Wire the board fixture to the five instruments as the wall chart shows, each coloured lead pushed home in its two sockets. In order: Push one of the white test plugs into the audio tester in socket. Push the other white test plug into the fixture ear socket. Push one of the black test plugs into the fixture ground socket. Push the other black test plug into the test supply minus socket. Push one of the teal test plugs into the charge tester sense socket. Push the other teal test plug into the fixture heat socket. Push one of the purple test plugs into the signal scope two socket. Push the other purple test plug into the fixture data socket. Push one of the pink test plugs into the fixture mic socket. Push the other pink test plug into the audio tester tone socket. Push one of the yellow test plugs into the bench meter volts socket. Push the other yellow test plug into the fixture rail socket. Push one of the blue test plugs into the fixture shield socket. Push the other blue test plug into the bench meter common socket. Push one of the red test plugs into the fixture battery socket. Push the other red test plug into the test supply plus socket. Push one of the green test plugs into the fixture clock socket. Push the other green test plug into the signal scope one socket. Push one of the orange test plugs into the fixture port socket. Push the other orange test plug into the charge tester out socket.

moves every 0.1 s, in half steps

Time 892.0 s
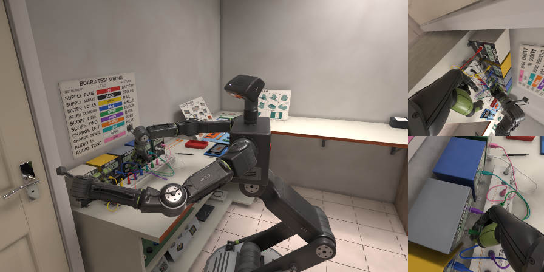C517 R397639570438577485541548577001t513535625i516557627m506544567r490541559l479541554e479597597 L398614490530491595542412478012t515472624i515434625m506456574r490460566l479461560e471611437

Rt503508498
hold
hold
R498498501t504513496i502487495m500500501
R494498499t504519494i503481493m500500499r500501499l501500499
R493498500t506526490i505474489m500500498r500501498l500500498
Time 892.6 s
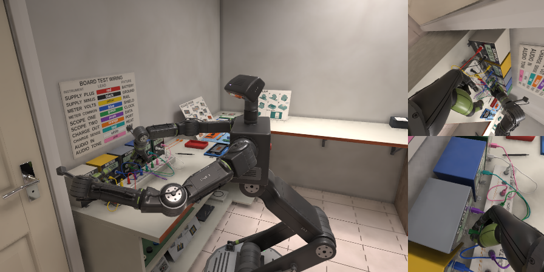C517 R397639570438577485541548577000t512536625i516557626m506544567r490541560l478541554e479597596 L398614490530491595542412478012t515472624i515434625m506456574r490460566l479461560e471611437

R493498500t506529488i505471486m500500497r500501497
R494496502t507532485i507467483m500500497l500501498
R494492505t508535483i508464480m500501498r499501498
R495490506t508538480i508461477l500501499
R495492506t509539479i509459475m500501499
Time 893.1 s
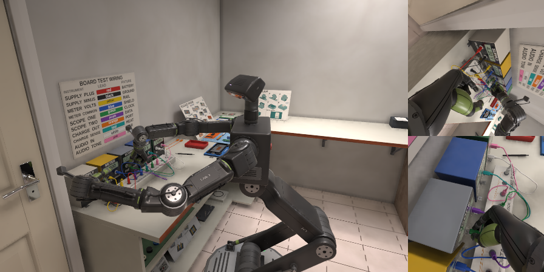C517 R396639570438577485542548577000t511538624i516557627m506545564r490543557l478542552e479597595 L398614490530491595542412478012t515472624i515434625m506456574r490460566l479461560e470611437

R492494503m500500499r500500499l500500499
R490496497
R489498495
R488498497t511535481
R487496499
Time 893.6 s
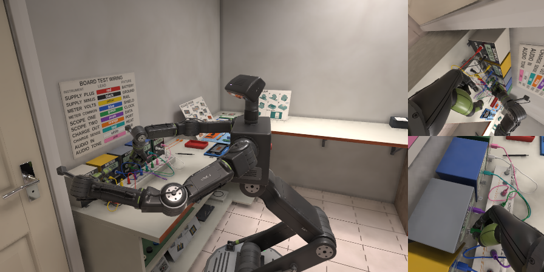C517 R395639570439578486542548577000t509542623i515561627m507545563r490543556l478542551e479597593 L398614490530491595542412478012t515472624i515434625m506456574r490460566l479461560e470611437

R488494501t512531483
hold
hold
Rt512530484i510454473
hold
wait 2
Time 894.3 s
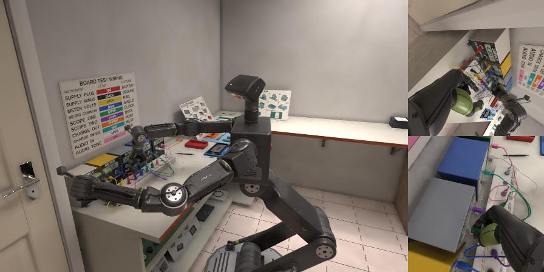C517 R395639570439578486542548577000t509544622i515562627m507545563r490543556l478542551e479596592 L398614490530491595542412478012t515472624i515434625m506456574r490460566l479461560e470611437

R488496501
R488498501t513529485
R490498503t511532482i510454474
R489496505
R490496507
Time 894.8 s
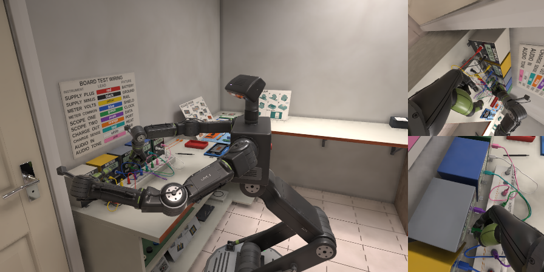C517 R395639570439578485542548577000t507545622i515563627m507545563r490543556l478542551e479596592 L398614490530491595542412478012t515472624i515434625m506456574r490460566l479461560e470611437

R490492507
R491490504
R490492503
R490494500
Rt513529484
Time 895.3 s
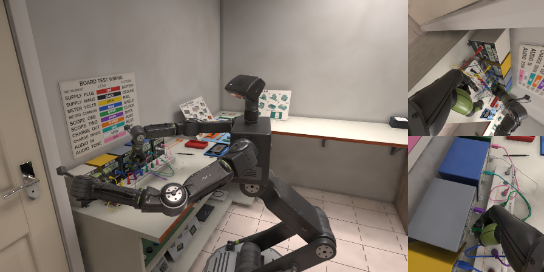C517 R394639570439578486543548577000t507546621i515564627m507545563r490543556l478542551e479596591 L398614490530491595542412478012t515472624i515434625m506456574r490460566l479461560e470611437

hold
R492496503
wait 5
R492492499
R491490494
hold
R490492497t514527485
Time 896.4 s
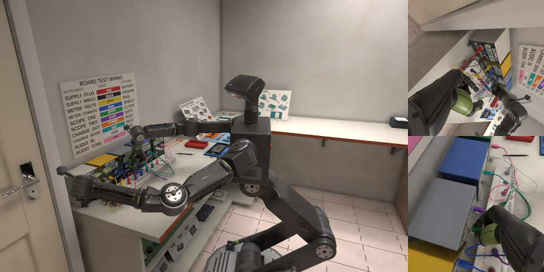C517 R394638569439578486543548577000t507548621i515565628m507545563r490543556l478542551e479596590 L398614491530491595542412478012t515472624i515434625m506456574r490460566l479461560e470611437

Ri511450473
hold
R490494500i510451474
hold
hold
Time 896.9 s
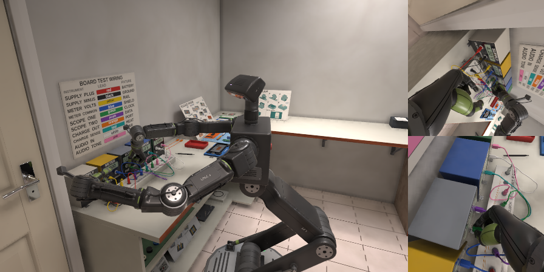C517 R394638569439578486543548577000t508548621i515566628m507545563r490543556l478542551e479596589 L398614490530491595542412478012t515472624i515434625m506456574r490460566l479461560e470611437

hold
R490494497t513525486i511450474
R488492494
R488494494
R489498498t510527484
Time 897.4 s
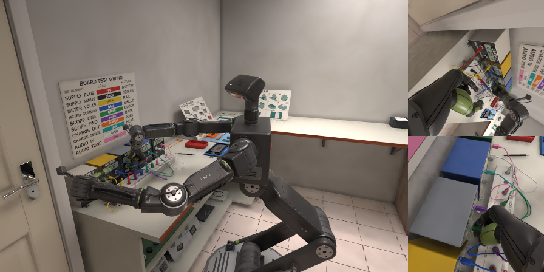C517 R393638569439578486543548577000t510548621i514567628m507545563r490543556l478542551e479595587 L398614490530491595542412478012t515472624i515434625m506456574r490460566l479461560e470611437

R491496502
R494494505
R494490505
R494488502
R493490498
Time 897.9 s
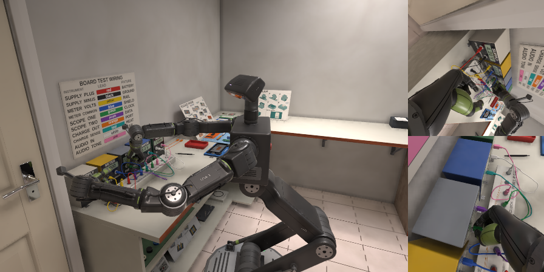C517 R392637569439578486543548577000t508549620i514568628m507545563r490543556l478542551e479595587 L398614490530491595542412478012t515472624i515434625m506456574r490460566l479461560e470611437

R494494495
hold
hold
hold
R497494500
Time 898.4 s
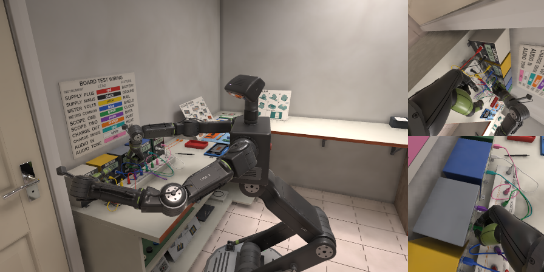C517 R392637569439578486543548577000t508550619i514569628m507545563r490543556l478542551e479595586 L398614490530491595542412478012t515472624i515434625m506456574r490460566l479461560e470611437

R496494498
R492496496
hold
R492496496
R492498499
